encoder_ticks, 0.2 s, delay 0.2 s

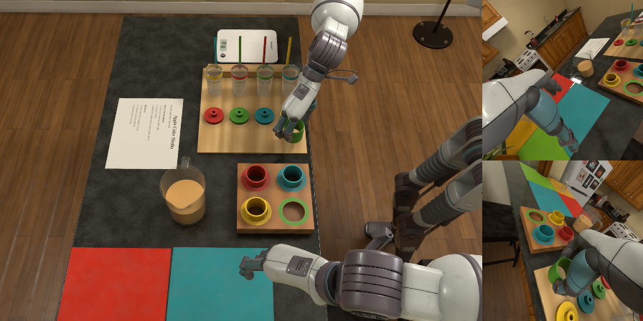R joints 88 31 -89 112 61 -58 35, 588 105 84, 1 1 -100, 62 78 1, 53, tips 21 20 153, 30 93 154, 6 94 155. L joints -5 99 19 90 110 -62 -18, 598 638 297, 0 -1 -100, -95 32 0, 119, tips 21 14 152, 30 -130 154, 6 -130 154. Torso joints 566. Base. Camera 660 901 1125, 6 -54 -84, -99 -12 1
3054,2405,1038,3328,2740,1390,2451,53,21,20,153,30,93,154,6,94,155,1996,3180,2266,3066,3304,1345,1845,119,21,14,152,30,-130,154,6,-130,154,566,0,0,2048

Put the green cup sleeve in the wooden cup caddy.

3096,2292,1049,3287,2739,1331,2511,38,21,32,152,30,87,153,6,89,154,1997,3179,2266,3067,3303,1345,1845,119,21,14,152,30,-130,154,6,-130,154,566,0,0,2048
